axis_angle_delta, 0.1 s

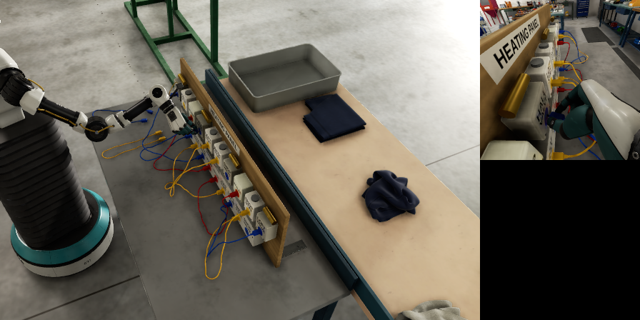R 537 -636 198, 55 -34 -76, -53 -85 0, 3, tips 23 33 124, 16 57 125, 6 45 62, -10 43 56, -22 42 51. Base. Camera -304 -1784 1506, 49 49 -72, 74 -67 4

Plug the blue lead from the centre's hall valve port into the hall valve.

position: 0.0 -0.1 -0.1; rotation: -0.27 -0.45 0.85 0.1; gripper: 0.0; thumb: -0.3 2.3 -0.9; index: 0.4 -2.0 -0.8; middle: 0.0 0.0 0.0; ring: 0.0 0.0 0.0; little: 0.0 0.0 0.0
base: 0.0 0.0 0.0
